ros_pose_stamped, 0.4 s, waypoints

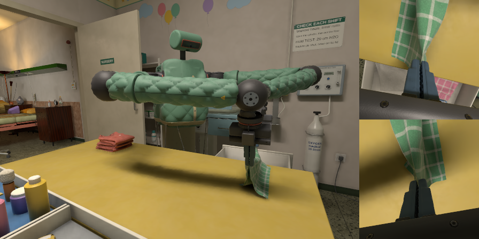R 849 23 922, -15 13 -98, 63 77 0, 2. L 685 159 920, 15 -12 -98, -64 -77 0, 2. Base. Camera 1330 -298 1143, -97 20 -16, 21 98 -2
right_pose: {position: {x: 0.8493, y: 0.0232, z: 0.9215}, orientation: {x: -0.335, y: -0.937, z: -0.035, w: 0.094}}
right_gripper: {position: 0.0020}
left_pose: {position: {x: 0.6849, y: 0.1587, z: 0.9198}, orientation: {x: 0.937, y: -0.337, z: 0.089, w: 0.031}}
left_gripper: {position: 0.0020}
base: {forward: 0.0000, left: 0.0000, turn_left: 0.000}

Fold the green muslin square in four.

right_pose: {position: {x: 0.8579, y: 0.0218, z: 0.9617}, orientation: {x: -0.347, y: -0.933, z: -0.036, w: 0.091}}
right_gripper: {position: 0.0000}
left_pose: {position: {x: 0.6976, y: 0.1616, z: 0.9606}, orientation: {x: 0.933, y: -0.348, z: 0.088, w: 0.033}}
left_gripper: {position: 0.0000}
